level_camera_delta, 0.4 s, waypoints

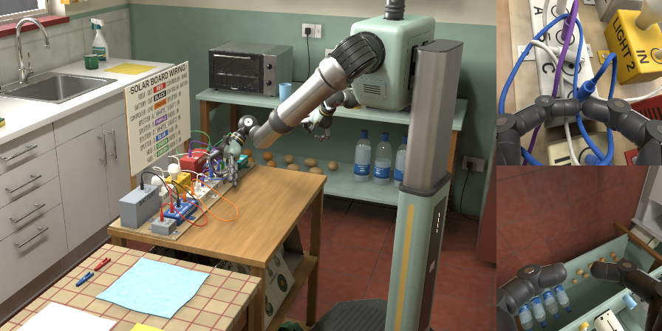R 266 812 2343, -27 83 49, -82 -47 32, 20, tips 0 -20 129, 23 101 130, 0 18 131, -23 103 129. L -126 883 2105, -56 65 -51, -78 -20 59, 1, tips 0 12 129, 23 -91 138, 0 -7 128, -23 -92 137. Base. Camera 947, 0 37 93, 100 -1 0

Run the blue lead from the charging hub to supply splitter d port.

R500500500t500500499i500502499m500500500r500501501 L495489497481516496515t500505501i500489491m500491503r500489492 B500500500
